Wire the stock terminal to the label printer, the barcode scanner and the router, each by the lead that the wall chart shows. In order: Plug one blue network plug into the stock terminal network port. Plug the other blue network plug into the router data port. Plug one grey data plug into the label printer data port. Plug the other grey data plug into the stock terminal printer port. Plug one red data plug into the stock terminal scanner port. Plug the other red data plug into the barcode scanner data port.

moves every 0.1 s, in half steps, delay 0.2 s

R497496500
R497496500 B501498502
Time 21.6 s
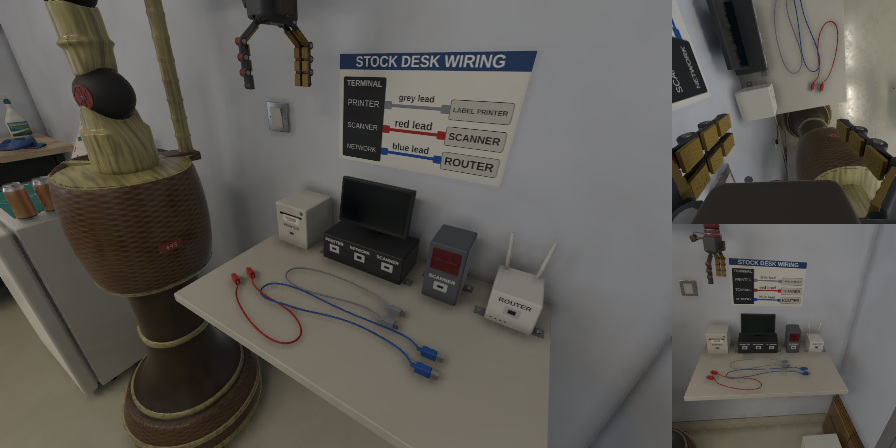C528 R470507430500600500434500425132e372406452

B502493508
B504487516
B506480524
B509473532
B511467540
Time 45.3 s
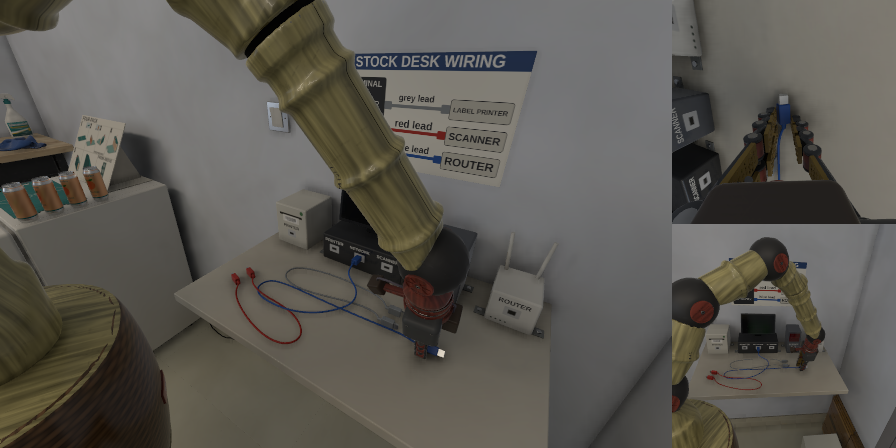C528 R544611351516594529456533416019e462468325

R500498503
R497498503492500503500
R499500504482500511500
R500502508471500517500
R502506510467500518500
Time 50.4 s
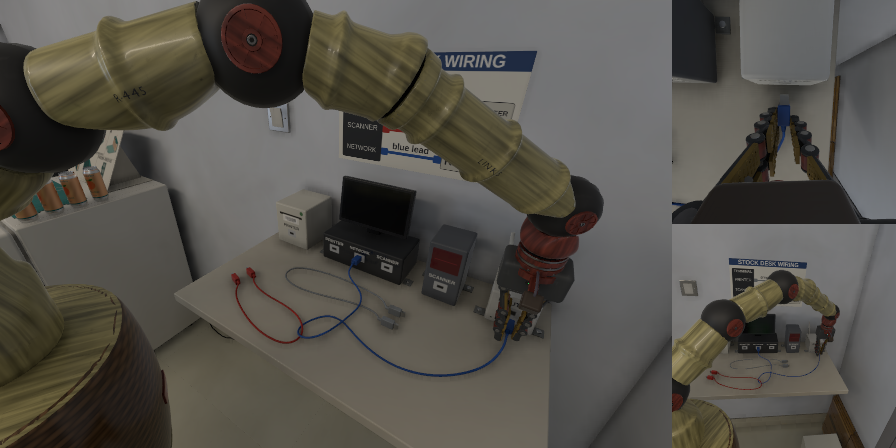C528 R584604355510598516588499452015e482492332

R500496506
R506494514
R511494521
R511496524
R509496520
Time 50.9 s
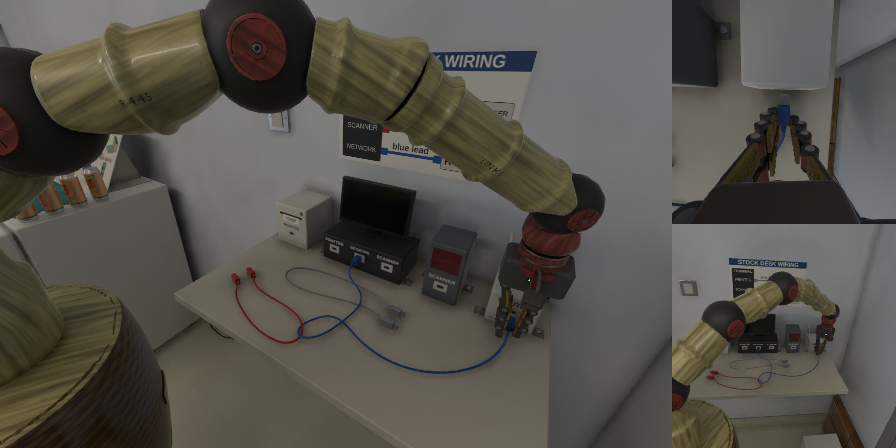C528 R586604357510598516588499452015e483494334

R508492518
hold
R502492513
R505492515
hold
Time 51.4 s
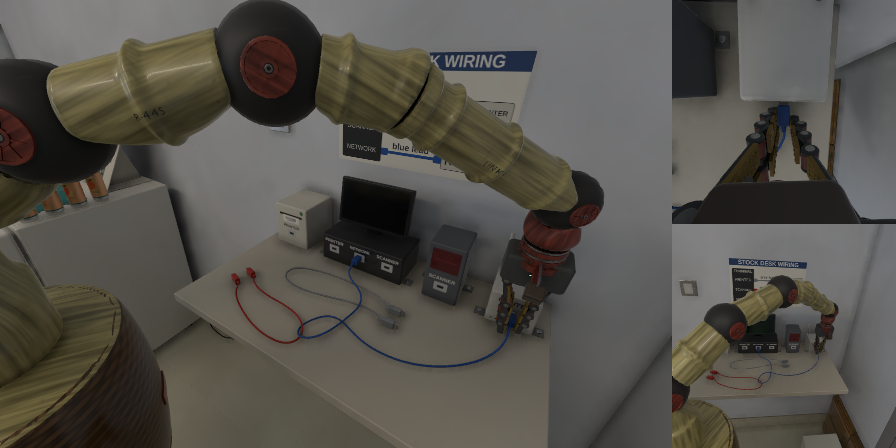C528 R587604359510598515587499451015e484497335

R506492517
hold
hold
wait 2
R506492517504500496500
R506492517508500494500
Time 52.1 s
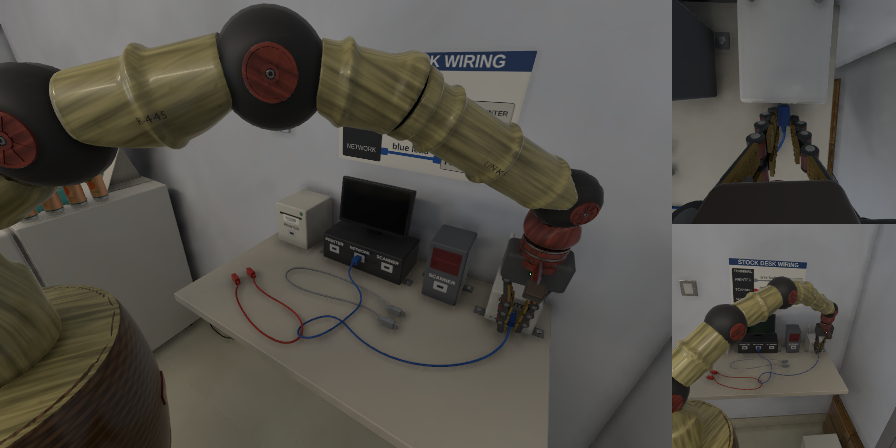C528 R587604359509599515587499451015e484498336

R505492515510500493500
R505492515511500491500
R505492518510500493500
hold
hold
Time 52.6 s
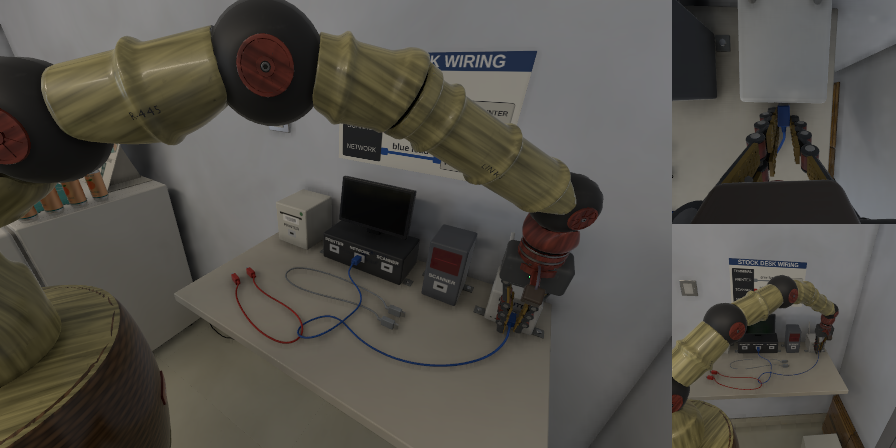C528 R587605359512597519587499451015e483496334

R506492520
hold
R506492517
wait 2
R505492518501498499500
R505490518496498502500
R505488518492500503500
R505488518490500505500
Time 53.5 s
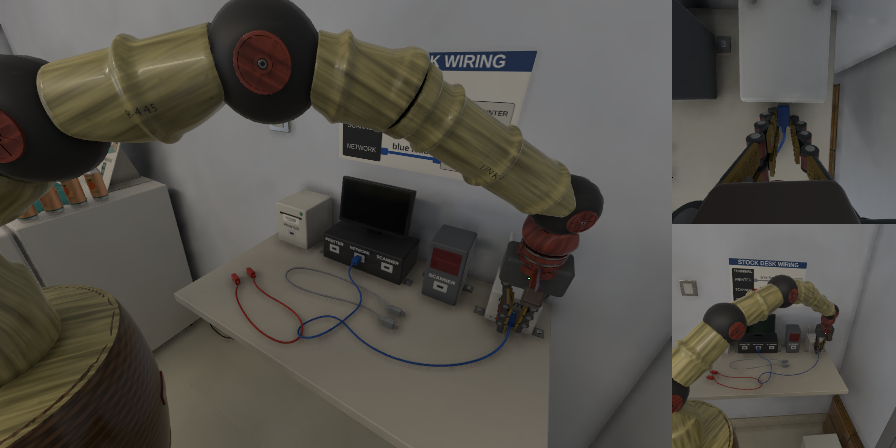C528 R588605359511598518587499451015e484497335

R503488514494498503500
R500490508499498501500
R502490510
R502490513
hold
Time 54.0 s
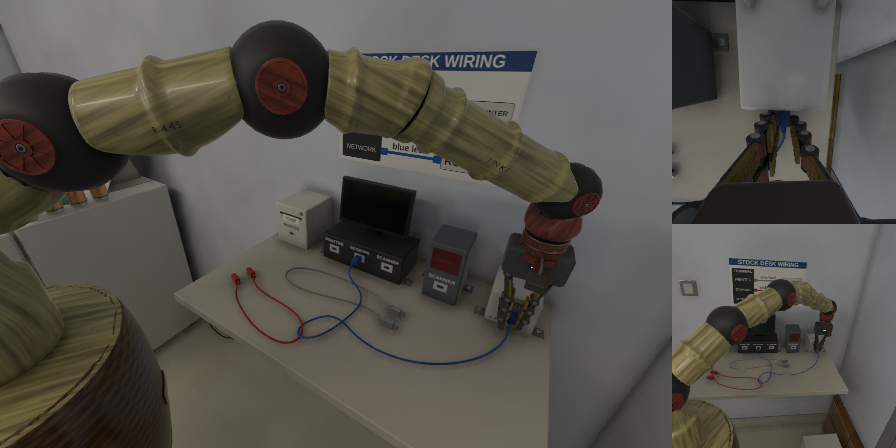C528 R588604361506599510587500451015e485501338

R503490514
R505490515
hold
hold
R496494502501500499510
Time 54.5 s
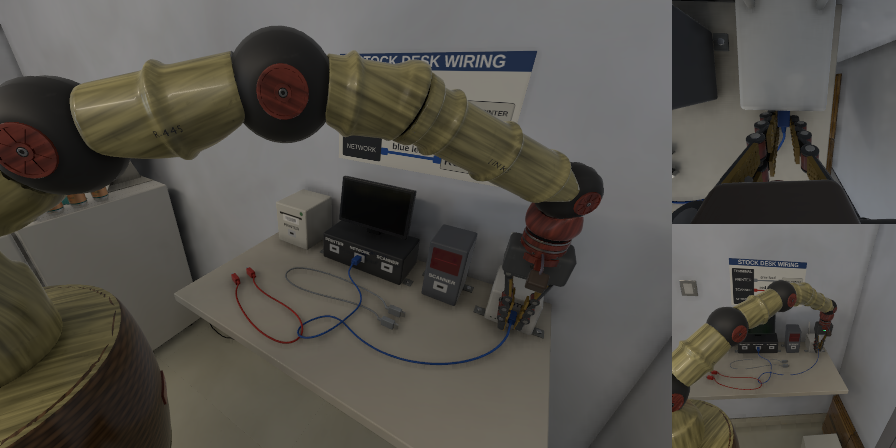C528 R588604361506599510587500451015e486502338

R496492502503500497508
R497490503
hold
hold
hold
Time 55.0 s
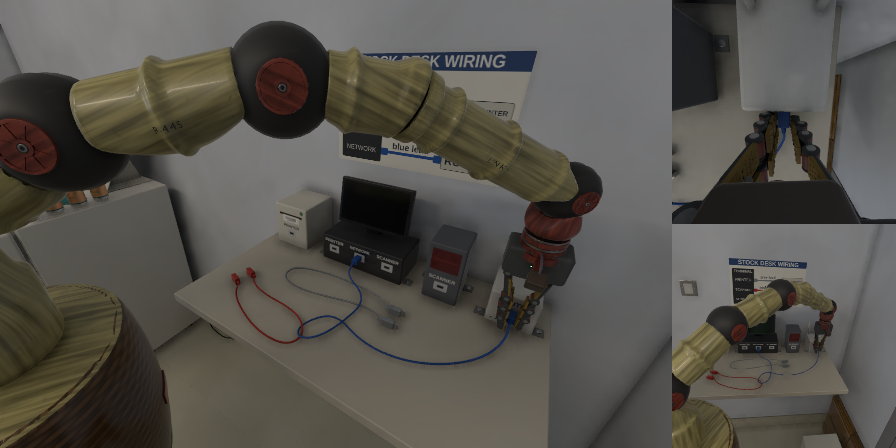C528 R588603362507599511587499451025e485500338

R496496499
hold
hold
hold
hold
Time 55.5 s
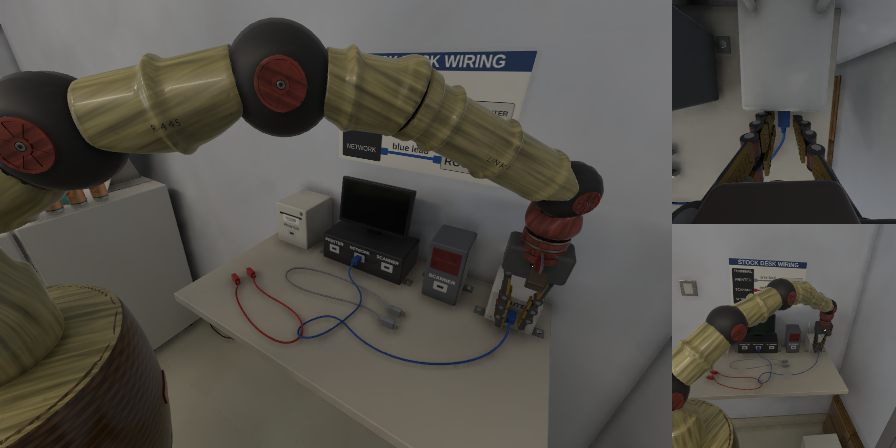C528 R588603361507599511587500451023e485500337

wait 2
R490470496501502499500
R480444492501506499500
R460434490506520500500
R439448492510536501500
R429472497513546501500
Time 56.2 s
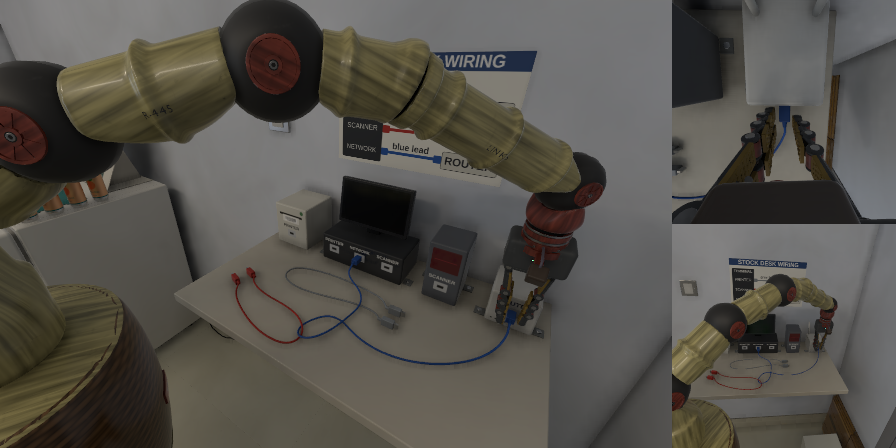C528 R584595360508599513584500445023e480489336

R424492503514550502497
R422504504516550504500
R424502503517550505500
R422500501519552506500
R422498501519550506500
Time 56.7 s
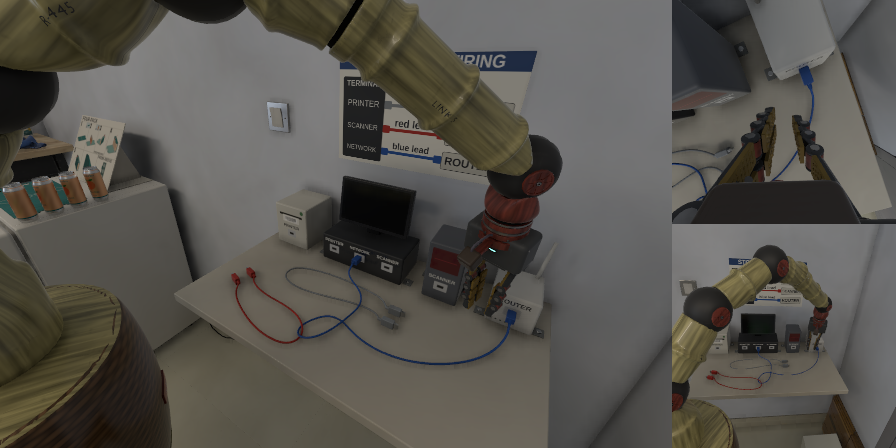C528 R566592359514597521554510416023e466469332

R424498503520550508500
R424500503520550511500
R424502503520548511500
R424504503520548511500
R422506501522548512500
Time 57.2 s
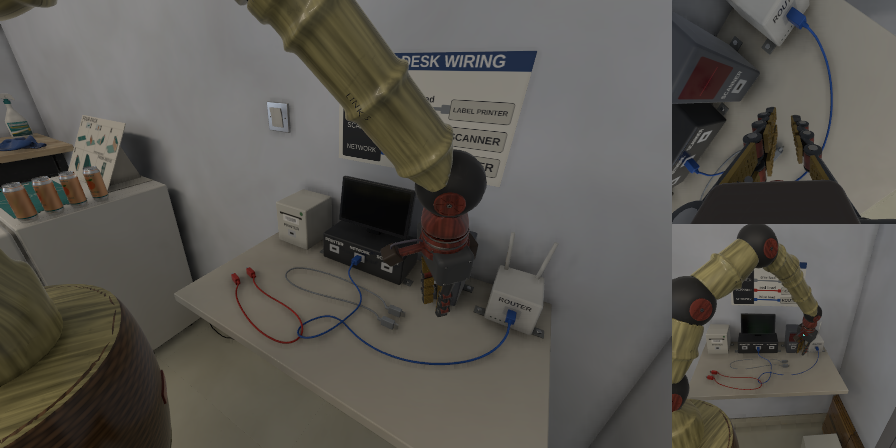C528 R546593360520593530508529405020e453458329

R424508503523546513500
R432514505522542512500
R444520508519536509500
R461526510514526508500
R478526512510516507500
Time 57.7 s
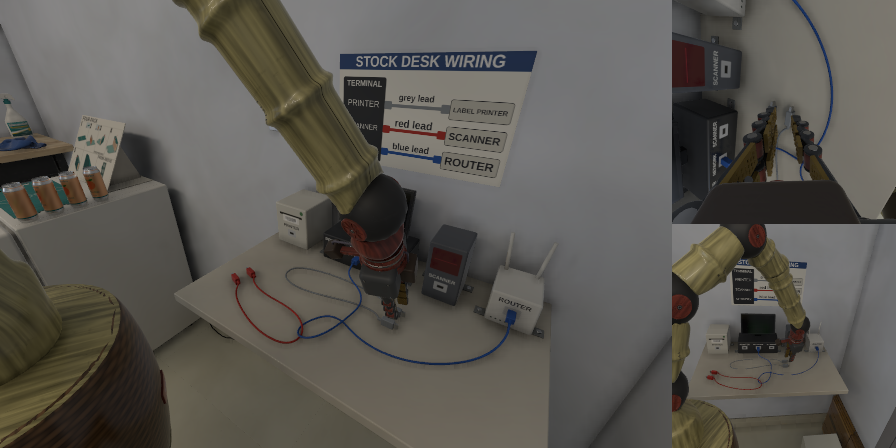C528 R526598361527588539462547421020e443454327

R490520510504508504500
R497512506
hold
hold
hold
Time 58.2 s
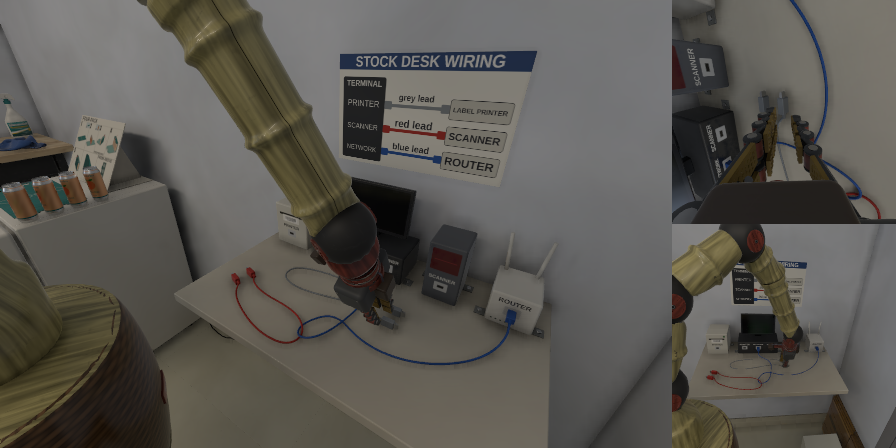C528 R523603363527587541454549426020e444457328

hold
R503510508500496500500
R509524514501494501500
R507528512
R502520507
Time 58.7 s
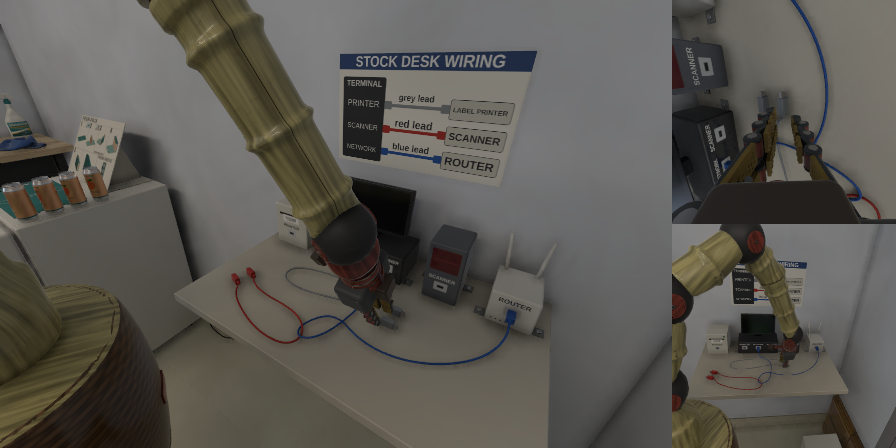C528 R524605364526587542455549425020e447460328

R497510503
R497506500
R499504501
R500500503499500499500
R504502507496500502500
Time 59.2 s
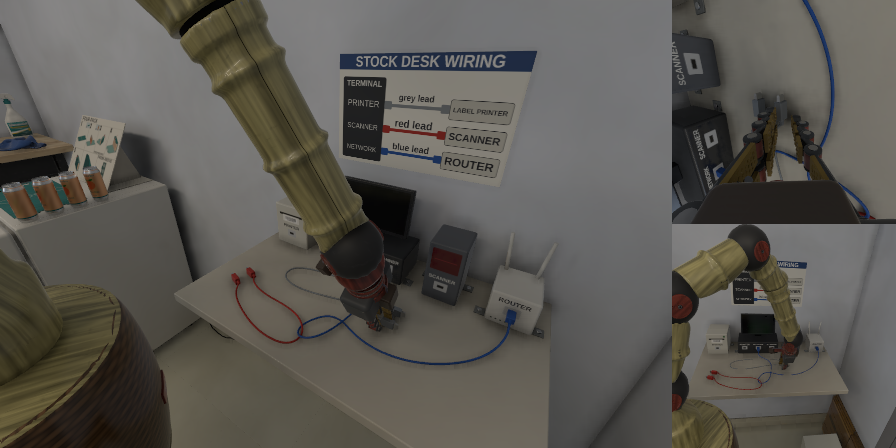C528 R525610365525587542456549425020e449463329

R506502511493500504500
R506506514486500509500
R505508513481500512500
R505508513479500513500
R505502510478500512500
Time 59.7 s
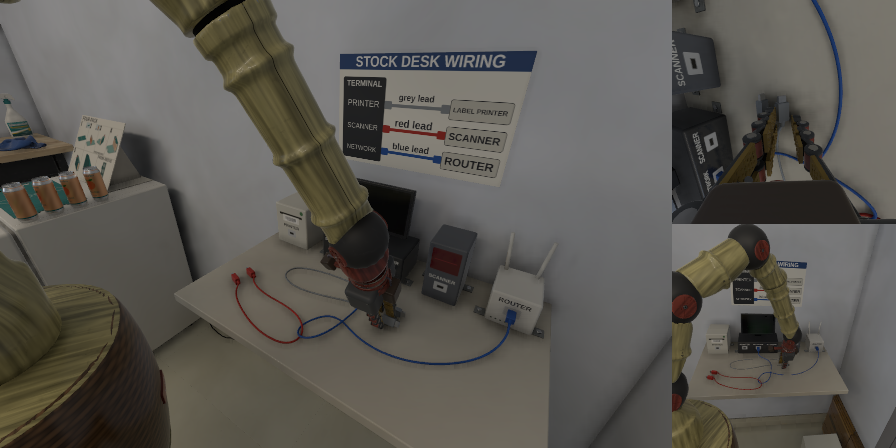C528 R526610368522591536454542422021e453461334

R503502508485500508497
hold
hold
hold
hold
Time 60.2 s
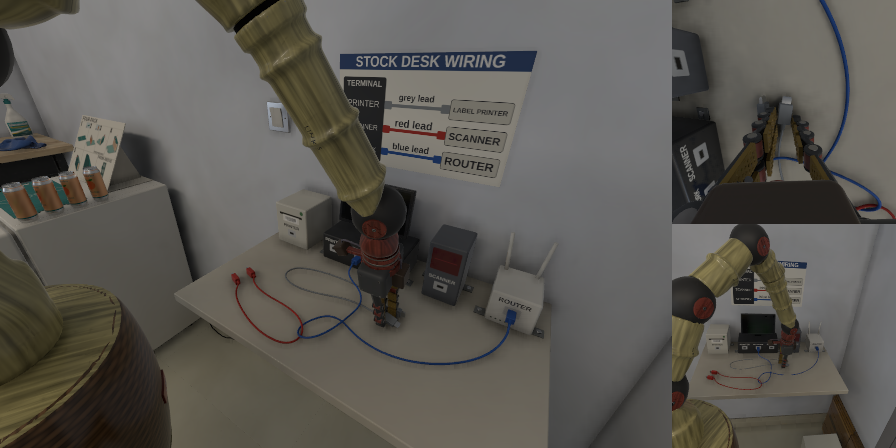C528 R528611370515596524451528417020e456461339

hold
R497500503494500503500
R500500506483500512500
R502504507472500518500
R504506507467500518500
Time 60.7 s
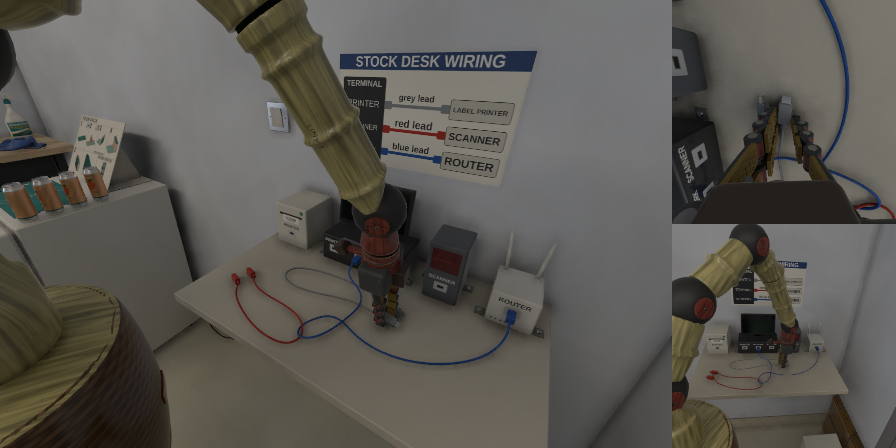C528 R527611370511598518450521416019e457461341

R503506506474500514500
R500506503
R499506499499500501491
R497506497501500499491
R497506497500500500491
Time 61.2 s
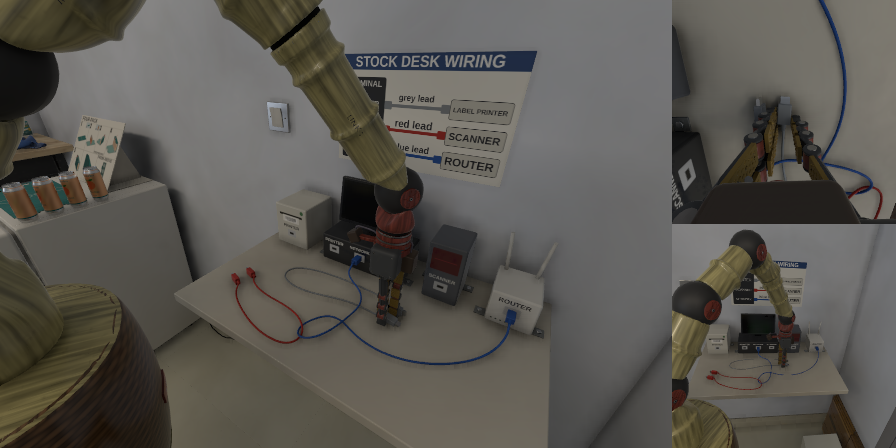C528 R529612372501600500449500414019e461466348

hold
hold
hold
hold
hold
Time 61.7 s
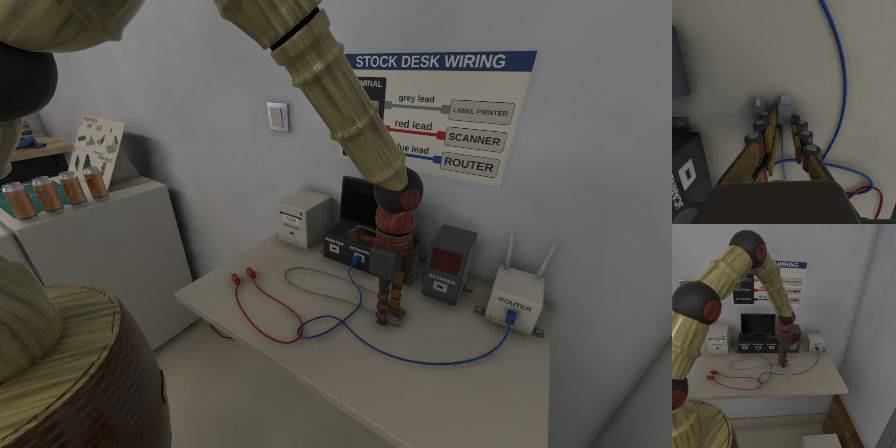C528 R529612372501600500449500414018e461466348

R497480500500494500500
R497454503500484500500
R499438507501468499500
R496444510501456501500
R499456513500448500500
R499468516499444501500
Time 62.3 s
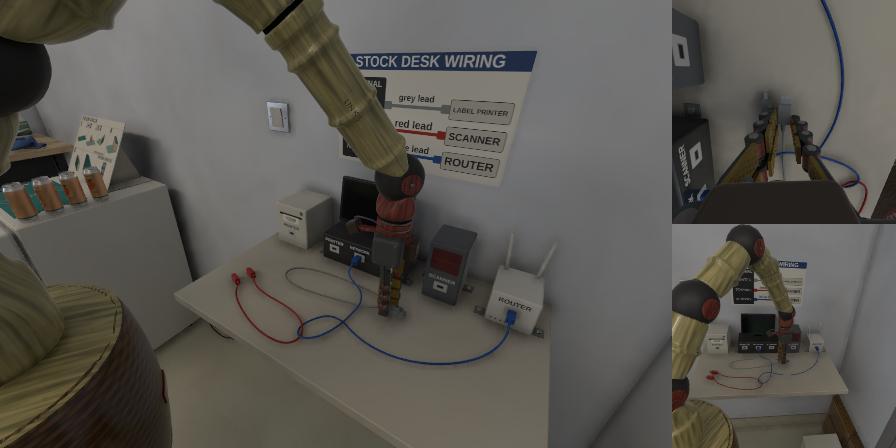C528 R528603373501600501465501406017e456460347

R492474520499442501500
R482476525500442500500
R464478532500444500500
R446482540501446501500
R427486549501448501500
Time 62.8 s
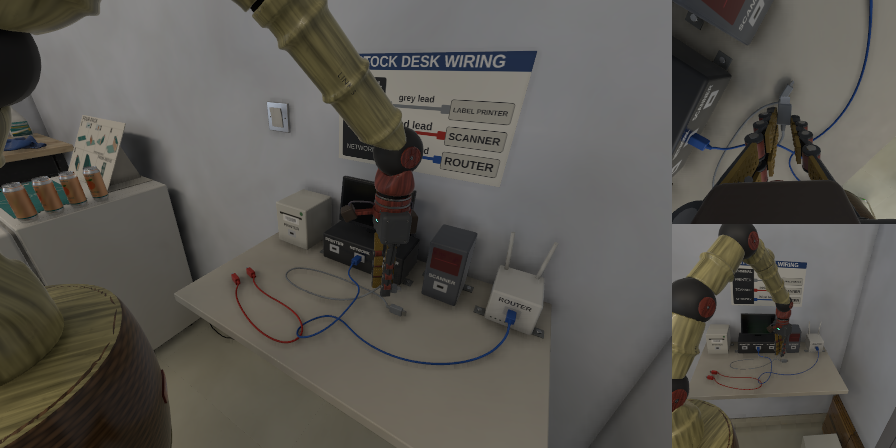C528 R526596379501600500518500402017e451457349

R414488557501450501500
R403490560500456500500
R397494563500462500500
R392498563501464501500
R393498564503466503500
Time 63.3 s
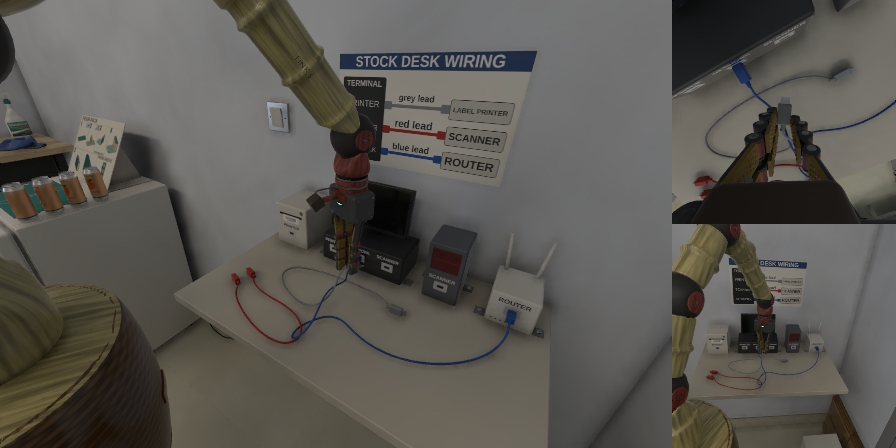C528 R501593395501600500563499423017e437450356

R395500566503470503500
R395504569503474500500
R398508574506480497500
R404514580508486497500
R428522580510492498500
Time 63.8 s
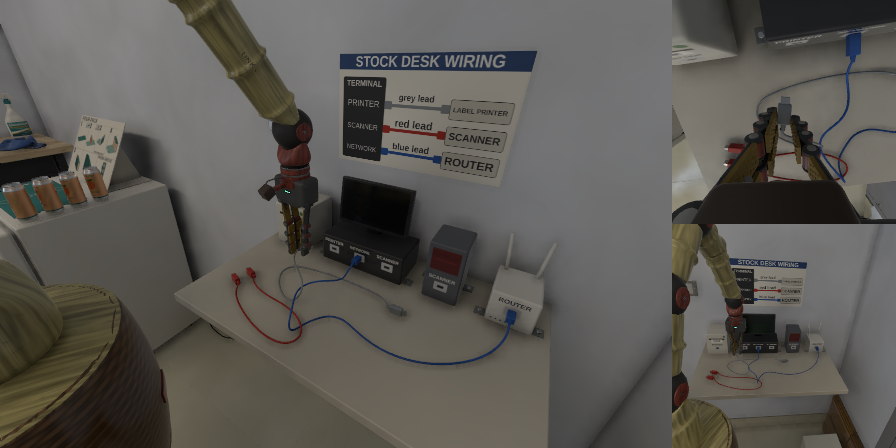C528 R474594413502600501581499441017e422446364

R456530579510498498500
R485528566
R504524545506502500500
R509514525
R505506510
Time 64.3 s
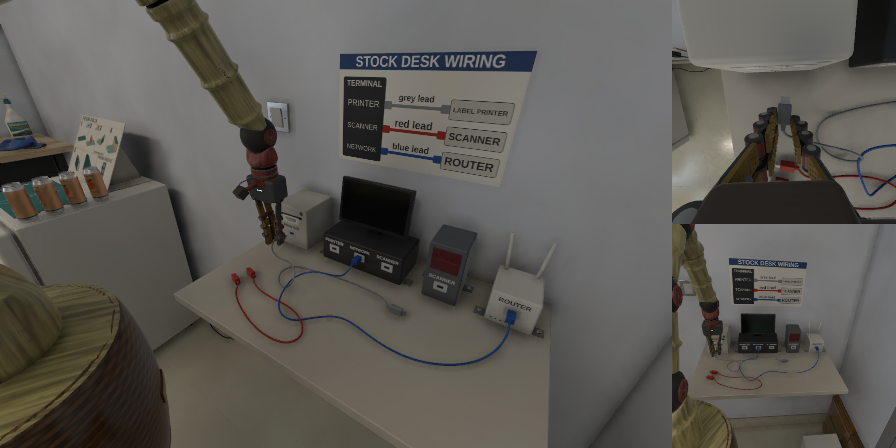C528 R461602433505600507584500446017e420452375

R503498503501500499500
hold
hold
hold
hold
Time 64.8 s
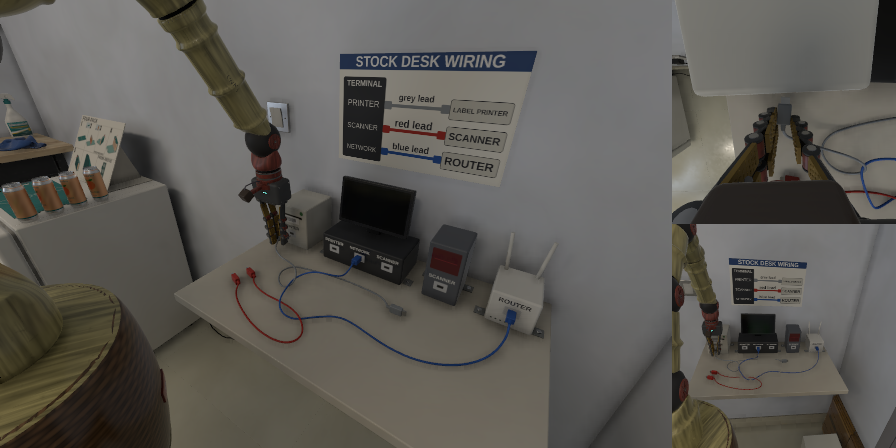C528 R462603436505600508584500446017e421453376

R501496496
R501496493
hold
hold
hold
R499496499499496499500
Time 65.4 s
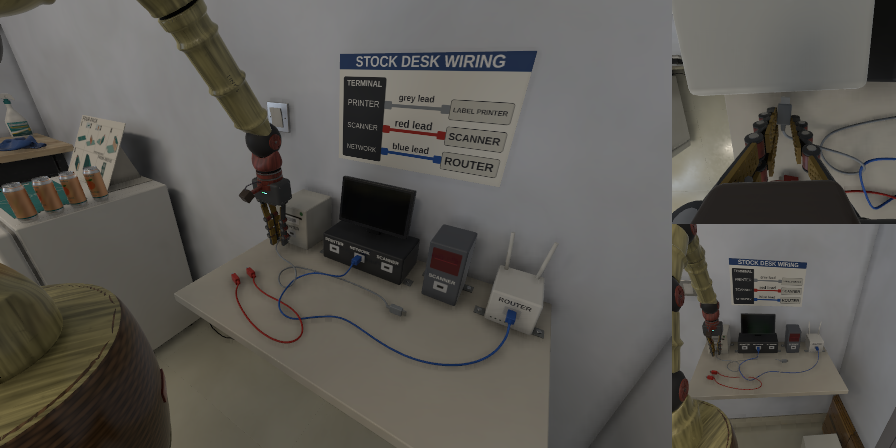C528 R462603435505600508584500446017e421453376

R497498500499490499500
R497498500499488499500
R496496499500490500500
R497496497500494500500
hold
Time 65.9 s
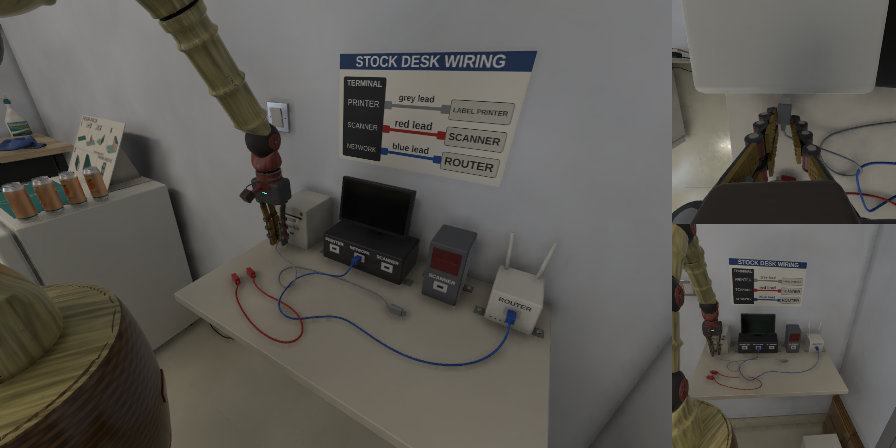C528 R462604436505600507588499452017e420453376

hold
hold
R501496501
R506496508
R510496515
R515494519
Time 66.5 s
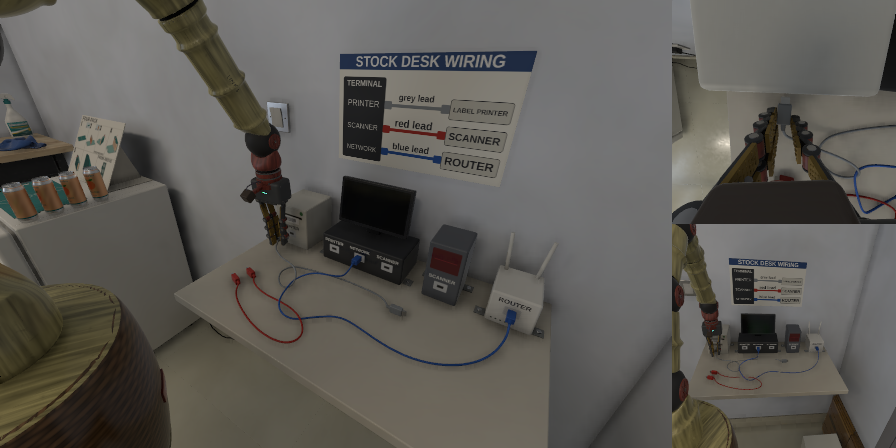C528 R462604436505600507588499453017e421453377

R513494518
R512494517
R509492517
R506492514
R506492514
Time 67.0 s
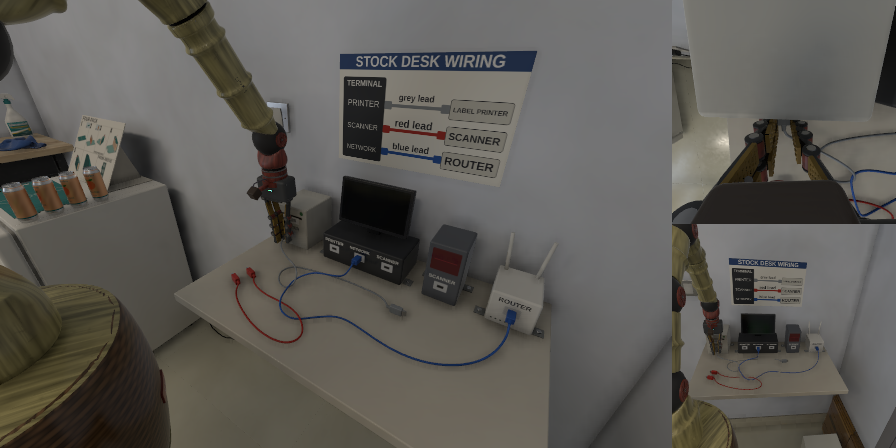C528 R464604439504600505588499453017e422456380

R506492517
R508490518
R508490518
R506490514
hold
